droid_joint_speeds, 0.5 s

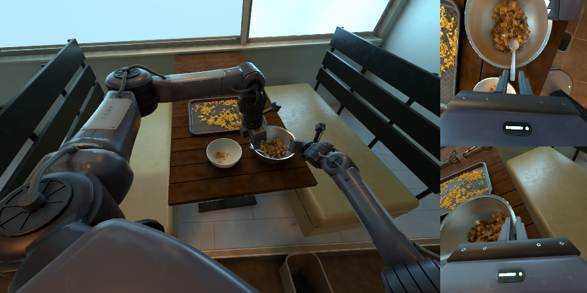R joints 56 -1 -60 43 -20 -21 -120, 740 114 984, 66 47 -58, 49 -86 -14, 9. L joints 86 46 -90 84 -74 -7 -88, 590 234 1035, 21 -8 -97, -58 -82 -6, 22. Torso joints 845. Camera 121 49 1554, 54 40 -74, 60 -80 0

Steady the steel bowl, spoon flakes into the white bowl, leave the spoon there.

[0.00, 0.00, 0.00, 0.00, 0.00, 0.00, 0.00, 1.00, -0.07, -0.06, -0.03, -0.08, 0.08, -0.04, -0.02, 0.80, 0.000]
